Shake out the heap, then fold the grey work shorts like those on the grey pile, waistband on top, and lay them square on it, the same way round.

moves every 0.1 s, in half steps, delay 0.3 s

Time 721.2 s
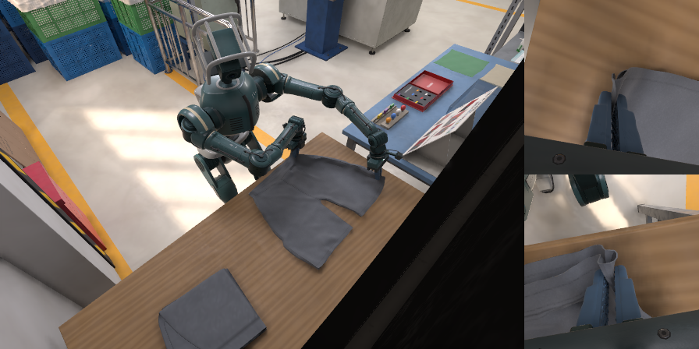C550 R526780515505600505569493572009e482723448 L617772466521596482434501424004e567711540

R492482491506500494500 L478458480496502496500
R492482488506500494500 L476458478496502496500
R492482488506500494500 L476458478497502497500
R492482491504500496500 L478458477497504497500e496476496
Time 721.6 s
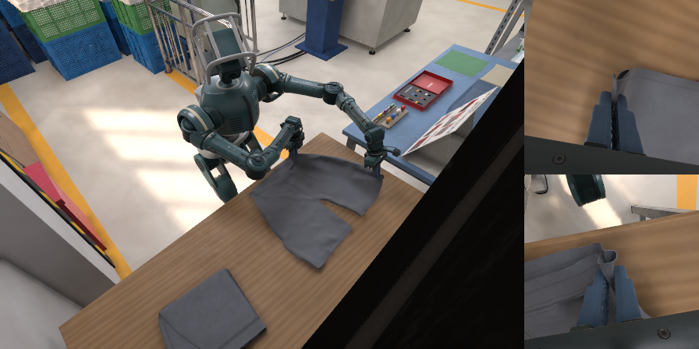C550 R524776513509599508568488572009e480723443 L613763462523595479433500426004e568708540

R492482491506500494500 L477458475496504496500e497474491
R489482488507500493500 L471464472497504494500
R488480487509500492500 L467470468499506493500
R486480486509500492500 L464472465499508490500
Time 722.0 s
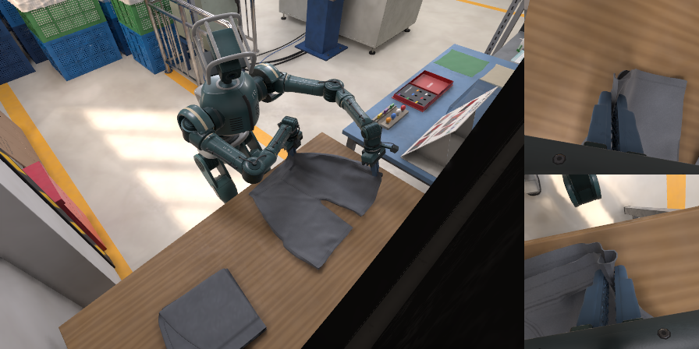C550 R522772511513598513568482572009e477722438 L608754457525594477431500427004e567703540

R486480486509500492500 L464470465499508490500
R488480487512500492500 L464470465499508490500
R488478487512500492500e470494468 L466470464499506490500
R486478486510500490500e468494470 L466472464500506492500
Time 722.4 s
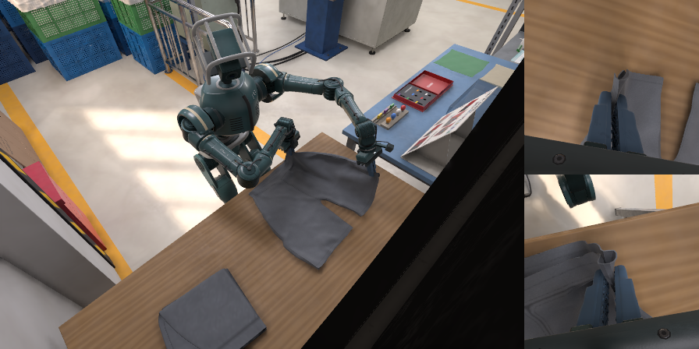C550 R520768508518597518566474570009e472722432 L601747450530592474429503430004e566699537

R489480486507500490500 L467474468500506492500
R492488491506500494500 L478482480500504494500
L493494493500502497500
hold
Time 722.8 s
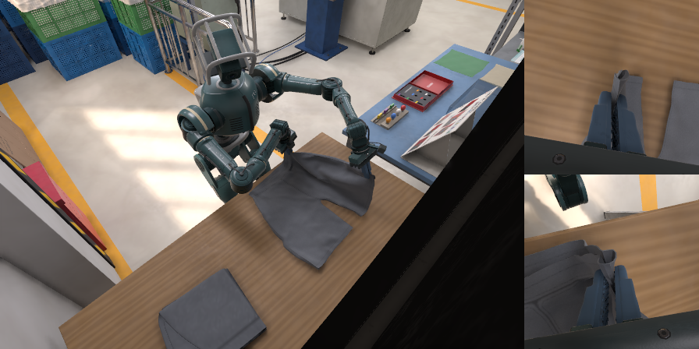C550 R517763505525593526564464568009e465721426 L594741442534590472426508434004e563696531

hold
hold
B500497500
B500491500
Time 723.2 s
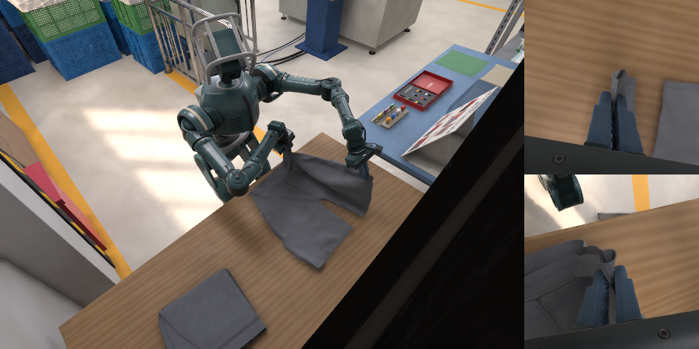C550 R516761504527592528563461567009e463722424 L591739440536589472425510435004e562695529

B500485500
B500479500
B500474500
L499500499 B500469500
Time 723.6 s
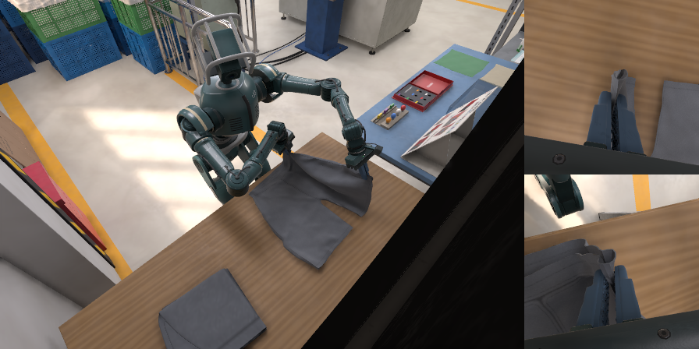C550 R515761503527592528563461567009e462722423 L591739439536589472425510435004e561695528

B500466500
B500465500
R500500500 B500465500
B500465500
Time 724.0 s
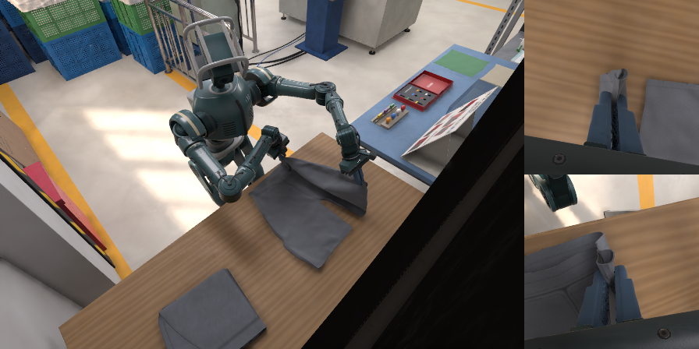C550 R508761495527592528563461567009e455722415 L583739431536589472425510435004e554695521

B500467500
B500469500
B500473500
B500478500
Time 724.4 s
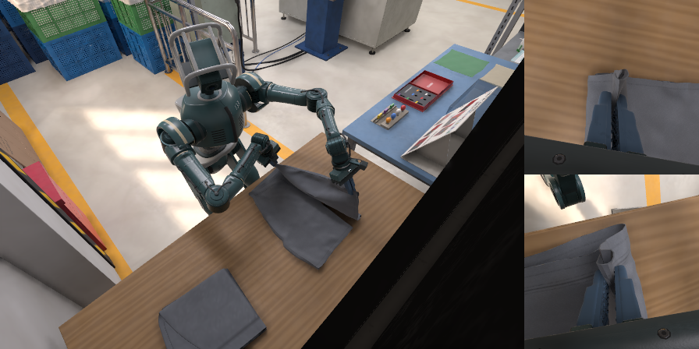C550 R499761486527592528563461567009e444722404 L574739421536589472425510435004e543695510

B500484500
B500490500
hold
hold
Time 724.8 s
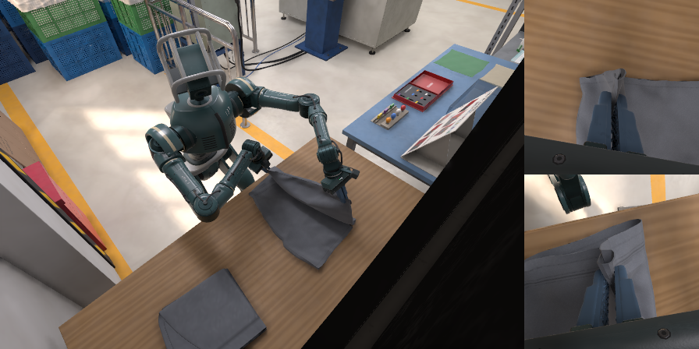C550 R489761476527592528563461567009e436722395 L564739411536589472425510435004e535695501

hold
R496504496501500499500 L489512488497504497500
R492510491503500497500 L477524475496506496500
R489514488504500496500 L472532468494508494500
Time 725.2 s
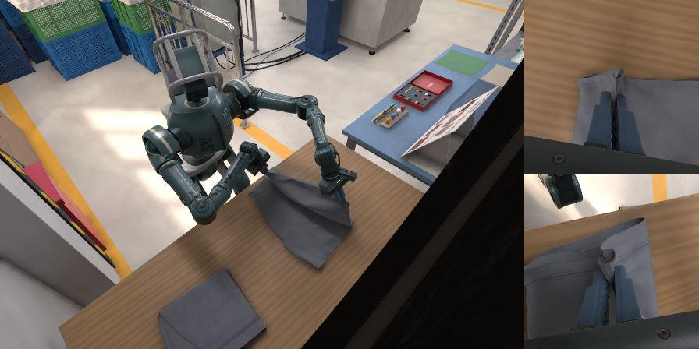C550 R487761474527592528563461567009e434722394 L563739410536589472425510435004e534695499

R490512490504500496500 L472530468493508496500
R490512490504500496500 L472530468493508496500
R489512491 L474530470493508493500
R489512488503500497500 L472530471493508493500
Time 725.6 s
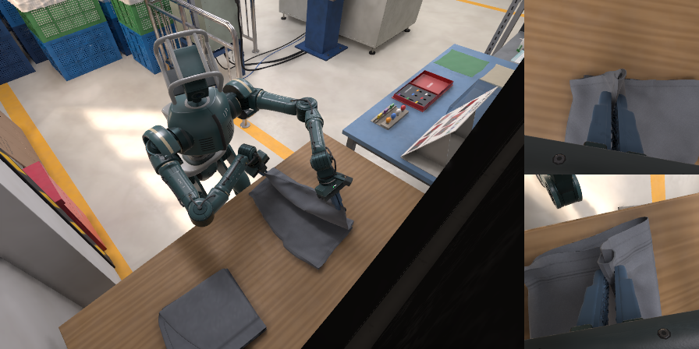C550 R486763472529591530562459566009e431724392 L559743406538587468423511438004e533698498

R490512490504500496500 L471530470493508496500
R490512490504500496500 L474528470493508496500
R490512490504500496500 L474530470494506494500e488512484
R492514491 L478530474494506494500e489510480
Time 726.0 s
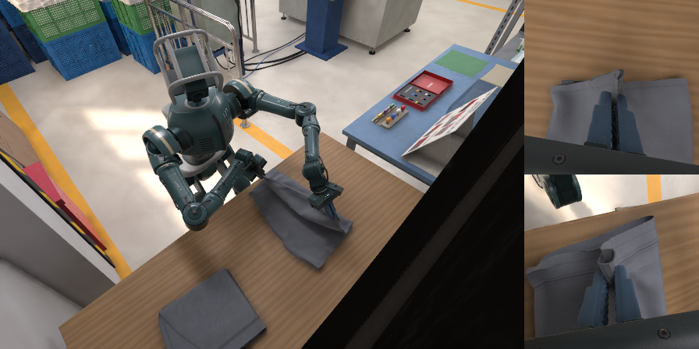C550 R484766470531590532561455565009e426726389 L553750399539584462420511442004e531702495

R490514493501500499500 L482528478496504496500
R493512493501500499500 L482528481497504497500
R494512494 L482530481497504497500
R494514494503500497500 L482528478496504496500
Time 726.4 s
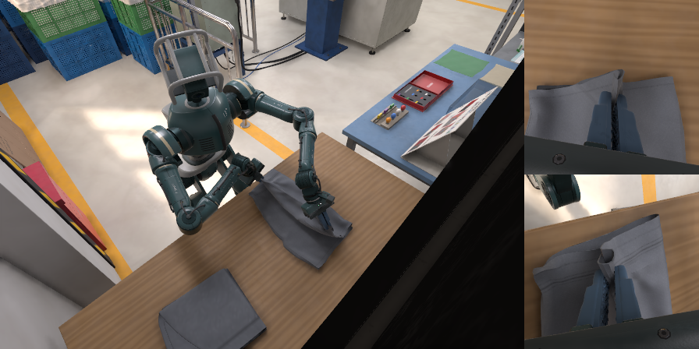C550 R482768468533588535560452564009e421729387 L548756393541581457417512445004e529705491

R493514493 L485528481496504496500
R493514493501500499500 L484528480497504497500
R493512493501500499500 L484528480497504497500
R492512494501500499500 L484528480496504496500
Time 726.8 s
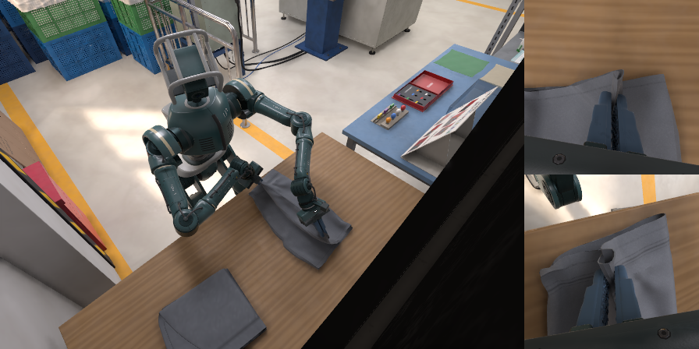C550 R481771467534587536560451563009e417730386 L545761389541579454416513447004e526708487

R494512494501500499500 L483526483496504496500
R497508497501500499500 L490518490
L496506496
hold
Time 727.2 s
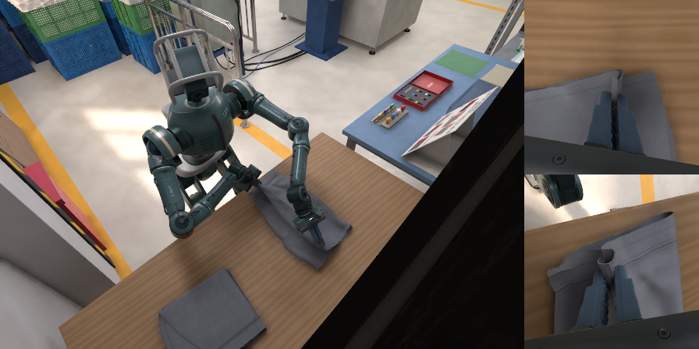C550 R480774465535586537559449562009e413732385 L541768384542576451415514449004e523712484

hold
hold
hold
hold
hold
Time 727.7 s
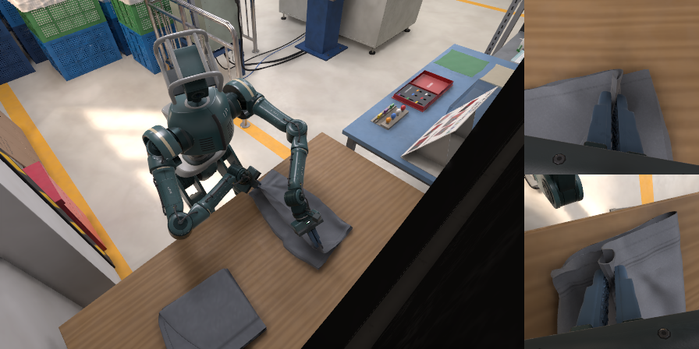C550 R479775465536585538559448562009e412733385 L540770383542576450415515450004e522714483

hold
R497506497501500499500 L495508491501502499500
R494512494504500496500 L488516484503504497500
R493514493506500494500 L484520480503506494500
R493512493504500496500 L484520480
R494514494504500496500 L484520480502504496500
R494514494504500496500 L485520481502506496500
